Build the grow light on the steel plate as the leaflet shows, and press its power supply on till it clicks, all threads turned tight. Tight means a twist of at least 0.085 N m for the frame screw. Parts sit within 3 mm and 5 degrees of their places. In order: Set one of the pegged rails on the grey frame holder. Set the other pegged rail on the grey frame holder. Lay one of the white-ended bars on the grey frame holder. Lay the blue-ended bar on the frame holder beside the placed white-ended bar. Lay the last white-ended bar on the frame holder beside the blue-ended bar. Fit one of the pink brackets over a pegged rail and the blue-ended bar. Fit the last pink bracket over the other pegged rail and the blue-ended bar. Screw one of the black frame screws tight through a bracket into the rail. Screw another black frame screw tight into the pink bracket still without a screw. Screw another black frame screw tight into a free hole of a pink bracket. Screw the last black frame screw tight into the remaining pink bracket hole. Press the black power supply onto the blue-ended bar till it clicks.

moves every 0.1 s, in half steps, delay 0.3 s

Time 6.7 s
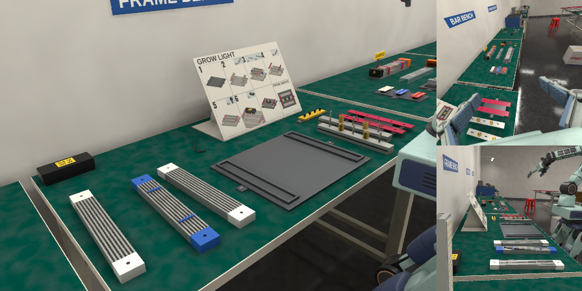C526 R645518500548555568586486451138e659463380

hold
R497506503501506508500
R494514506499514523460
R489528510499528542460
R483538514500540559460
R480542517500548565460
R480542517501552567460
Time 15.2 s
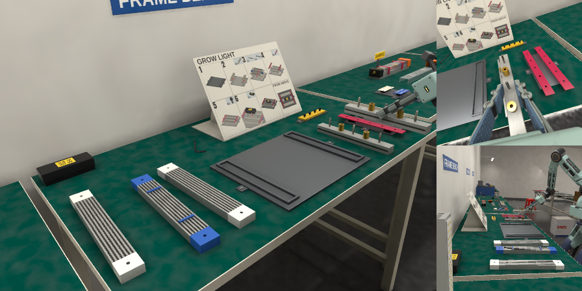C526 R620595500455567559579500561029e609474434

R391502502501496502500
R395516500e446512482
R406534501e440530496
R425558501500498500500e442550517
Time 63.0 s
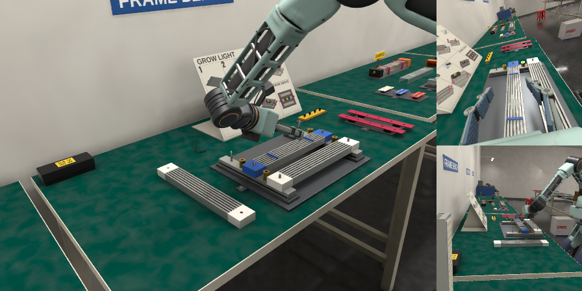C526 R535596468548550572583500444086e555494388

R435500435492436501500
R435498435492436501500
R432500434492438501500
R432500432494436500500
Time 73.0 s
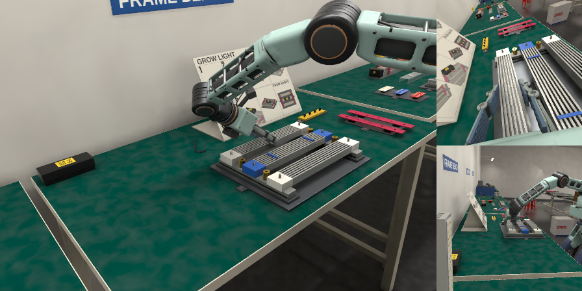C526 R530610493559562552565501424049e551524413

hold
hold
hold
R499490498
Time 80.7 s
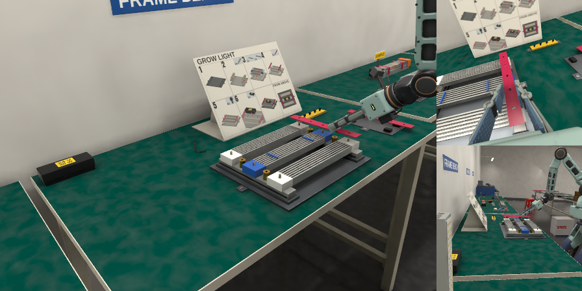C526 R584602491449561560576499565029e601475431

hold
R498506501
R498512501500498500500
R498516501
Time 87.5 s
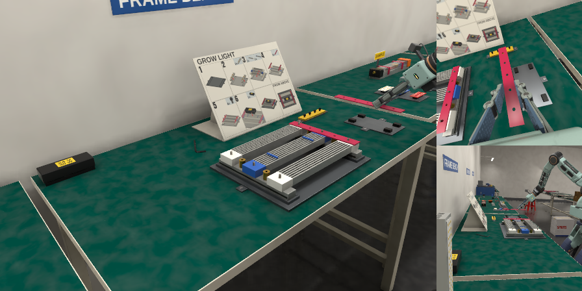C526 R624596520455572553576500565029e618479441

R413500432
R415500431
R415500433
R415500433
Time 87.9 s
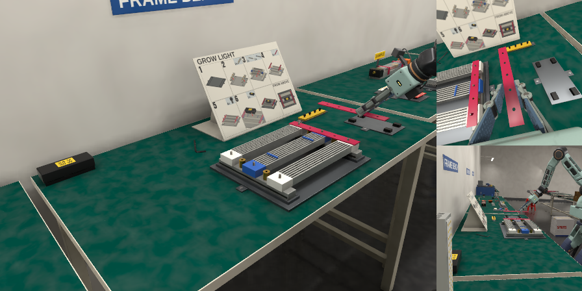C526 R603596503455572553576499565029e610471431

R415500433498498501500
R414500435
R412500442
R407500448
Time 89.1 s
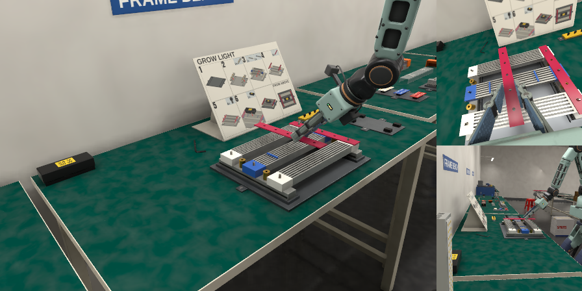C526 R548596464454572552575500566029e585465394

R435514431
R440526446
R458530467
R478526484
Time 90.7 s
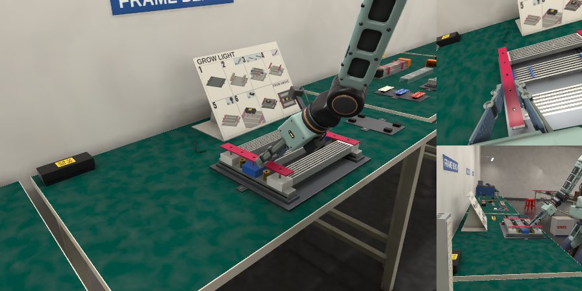C526 R525602443454572552575500566029e571473368

hold
hold
R502506499501502502500
R502514499
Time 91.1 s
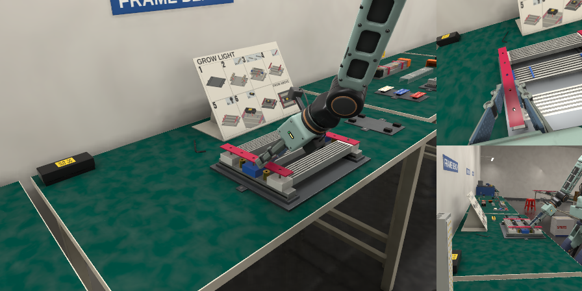C526 R525602443454572552575500566029e571474368

R500516500501500502500
R500514500
R500514500
R500514500
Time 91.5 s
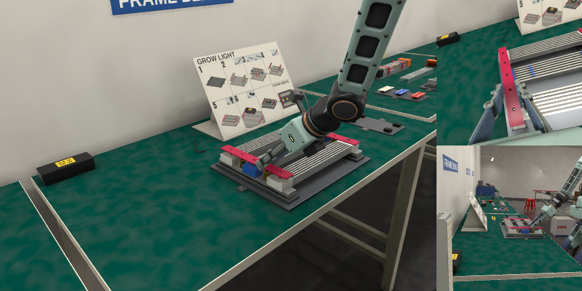C526 R525604443453571553575501566029e569476368

R500508500
hold
hold
R500502500500500500516
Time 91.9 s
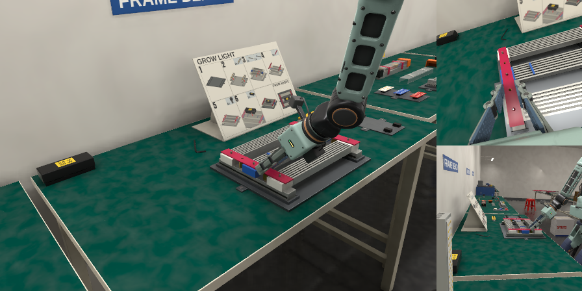C526 R525606443453571553575501566029e567478369

hold
hold
hold
R500492500
R500464500
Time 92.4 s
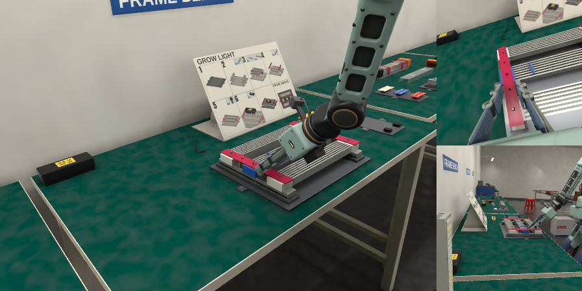C526 R525607443453571553575501566044e566478369

R499438498
R501452497
R500484500
hold
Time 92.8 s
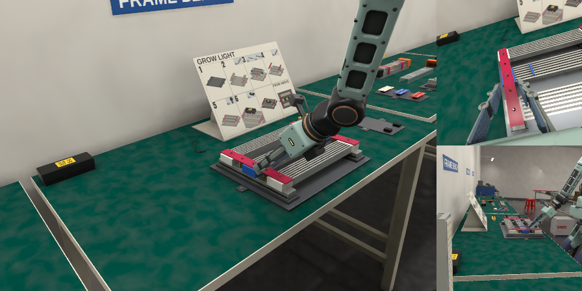C526 R525599443453571553575501566045e573472368

hold
B501499500
B508497500
B520494501
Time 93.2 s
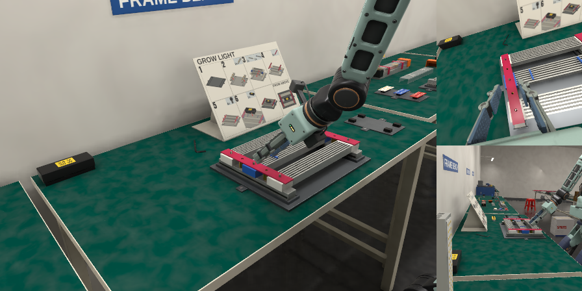C526 R525597443453571553575501566045e574471367

B534490501
B545486501
B552483501
B556482502
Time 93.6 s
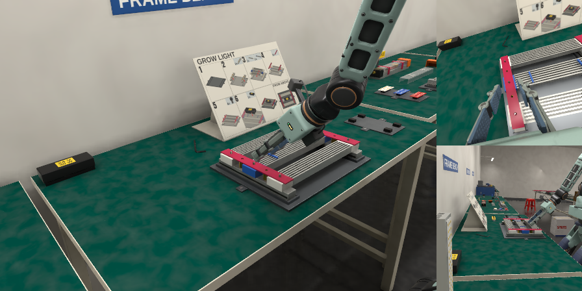C526 R523597448453571553575501566045e571471375

B556482502
B551483502
B543486501
B531490501
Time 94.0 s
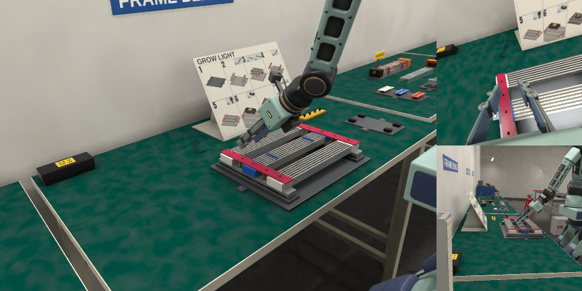C526 R514597471453571553575501566045e562471398

B518494500
hold
hold
hold
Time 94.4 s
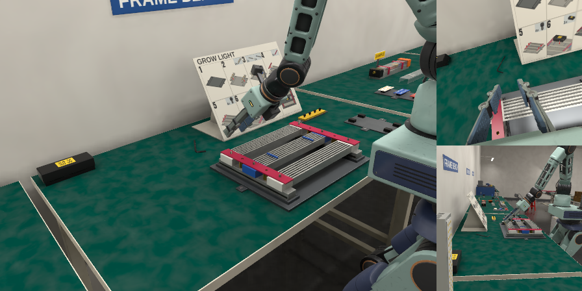C526 R506598487453571552575501567045e556471412

hold
hold
hold
R523494524494518502475
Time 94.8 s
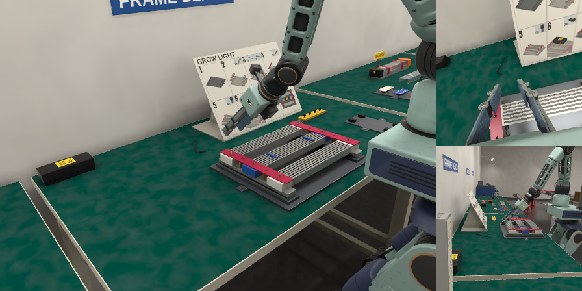C526 R506597487453571552575501566045e556471412

R544488551486538502500
R561490571478552503500
R570498578474562504500
R573500582473566507500
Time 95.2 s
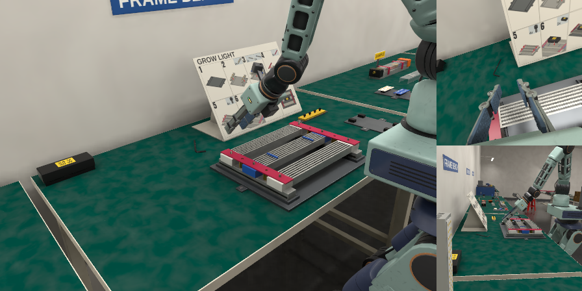C526 R511596493459573555583505555034e558469414

R573500582473566509500
R573500583473568509500
R571500582474568511500
R569500583475566512500e502512571
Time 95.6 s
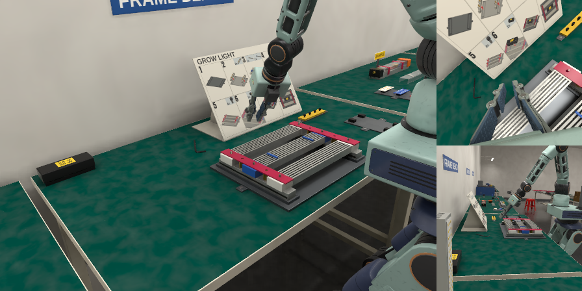C526 R527596511482583553598516508020e560467426

R571500584473566515500e501518575
R571502582473564515500
R571500584475564514500
R571500584476562516500
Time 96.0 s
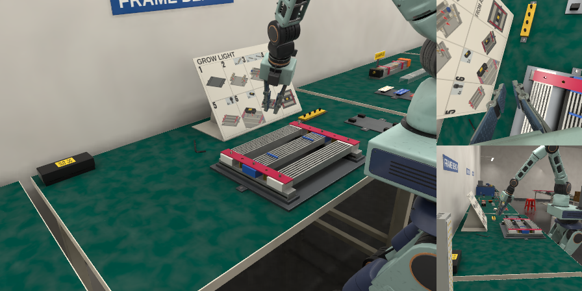C526 R544596532499593537584521450020e561470442

R571500582476560516500
R571504582477558514500e514554594
R566512580478554511500e516564594
R558534568479544507500e520574594
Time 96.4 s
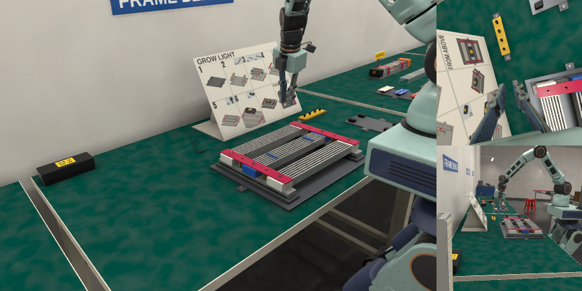C526 R558596549501598520554517417020e563477462

R546556552480532504500e521578586
R524558530486518502500e513566561
R510544511494506500500
R501522502
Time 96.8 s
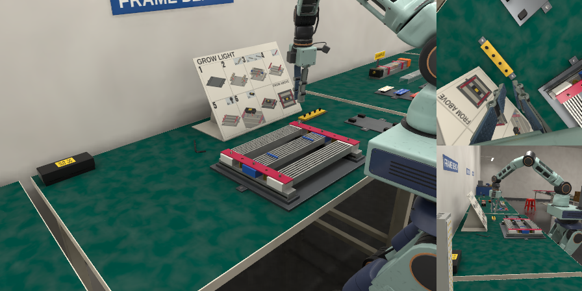C526 R572605564500600502520502402020e567493483

R501506502
R500500500
R500500500500500500500
hold
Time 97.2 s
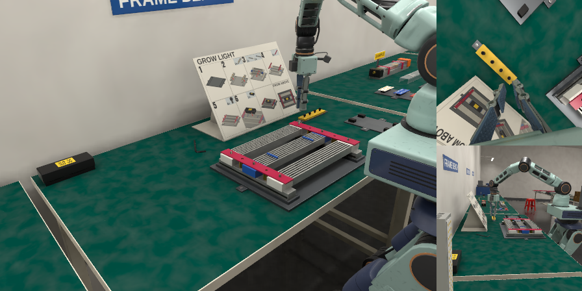C526 R572609565500600500519500402020e567499487

R500500500
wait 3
R501500497
hold
R500500500
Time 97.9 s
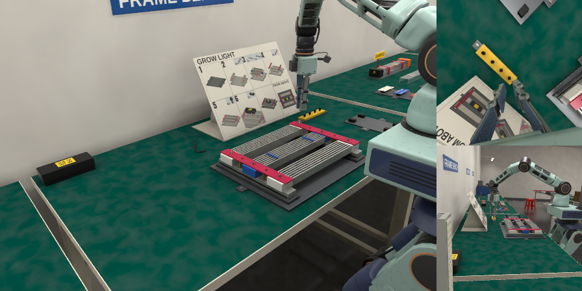C526 R572609565500600500519500402020e567499487

hold
hold
R515502499
R527502500
R523502499
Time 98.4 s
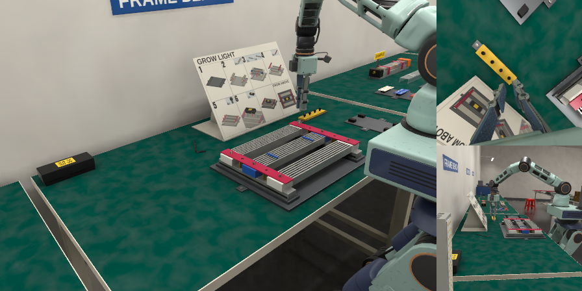C526 R572609565500600500519500402020e567499487

hold
R500500500500502500500
hold
R500500500500500500500
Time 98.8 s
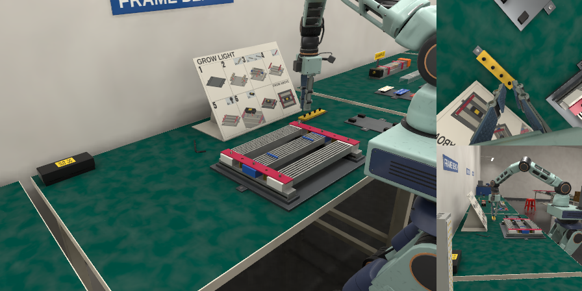C526 R576610565500600500519500402020e569498488

R500502500
R500512500
R500522500
R500524500
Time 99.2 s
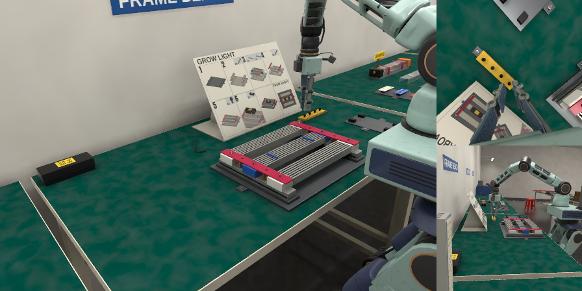C526 R576610565500600500519500402020e569498488

R500518500
R500514500
R500514500
hold
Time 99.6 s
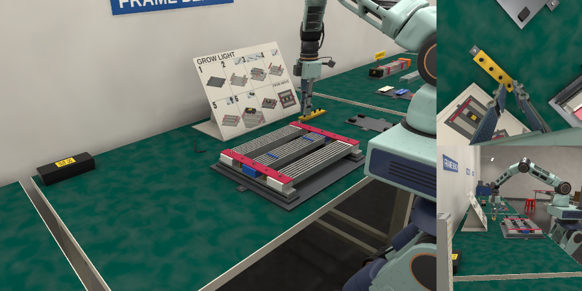C526 R576615565500600500519500402020e569500489

hold
R500500500500500500480
hold
hold
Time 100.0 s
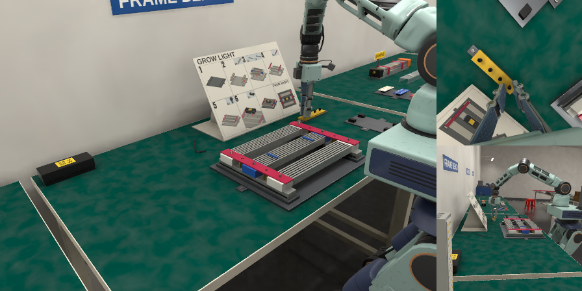C526 R576616565500600500519500402020e569501490

hold
hold
hold
hold
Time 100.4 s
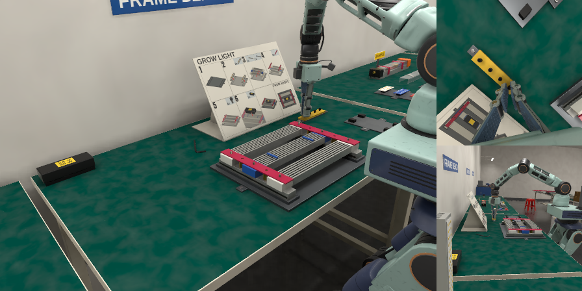C526 R576616565500600500519500402009e569501490

hold
R500492500
R499478498
R499450496500498500500e496474482
R497428490500494500500
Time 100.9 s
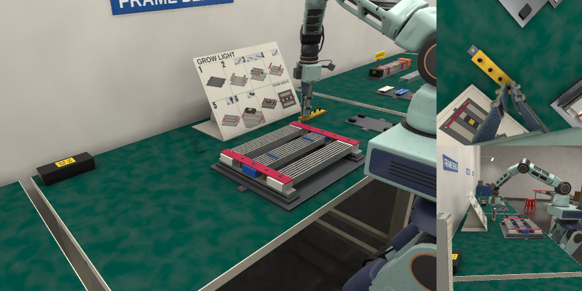C526 R576616565500600500519500402008e569501489

R485420467500482500500
R474428439500470500500
R465454417499458498500
R458482404499452498500e490442430
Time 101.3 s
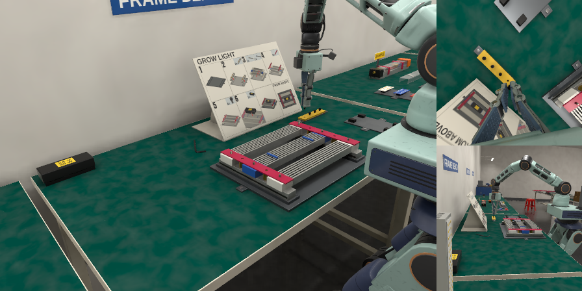C526 R575602561500600501525501403008e569491483

R455498399498450501500e490450432
R454500397498448501500
R457500398497448499500
R457500398497448499500
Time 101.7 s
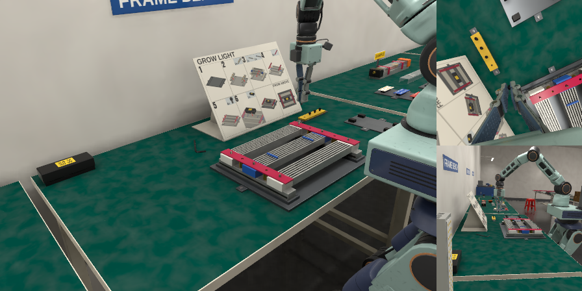C526 R566596541500600501556501417008e568477467

R457500398498448501500
R457498398500450500500
R457498398500450500500e511470444
R456500397498448501500e512474446
